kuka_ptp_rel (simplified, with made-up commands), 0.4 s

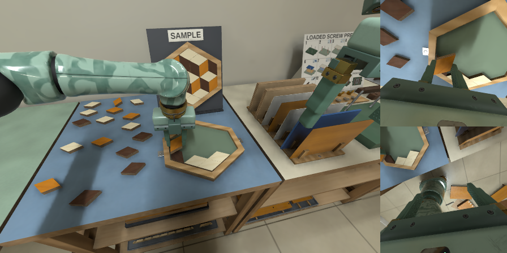R joints 151 59 -94 121 -103 136 -164, 379 -257 280, 0 0 -100, 0 -100 0, 110. L joints 120 12 -105 88 133 -95 103, 534 17 67, 0 2 -100, 3 -100 -2, 37. Torso joints 184. Base. Camera 222 -6 421, 73 -5 -68, -7 -100 0

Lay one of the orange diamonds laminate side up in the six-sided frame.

R: PTP_REL {A1 0.01, A2 0.05, A3 -0.02, A4 0.01, A5 -0.02, A6 0.01, A7 -0.05}
L: PTP_REL {A1 0.15, A2 -5.92, A3 -1.05, A4 -2.50, A5 0.16, A6 1.87, A7 6.91}
L: GRIP(0.6)
